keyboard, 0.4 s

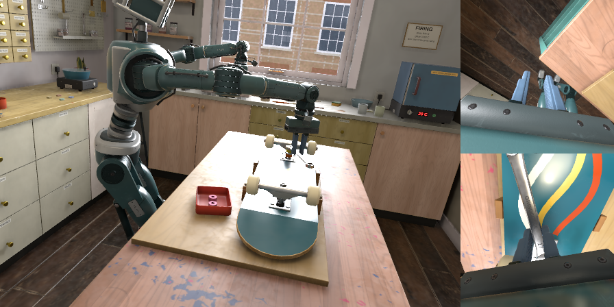R 279 368 1169, 0 100 0, -99 0 -16, 18. L 67 260 1834, -1 100 0, 27 0 -96, 26. Base. Camera 492, 3 32 95, 100 -10 0

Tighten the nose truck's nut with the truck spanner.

R> a19 r1 s1 e16 x18
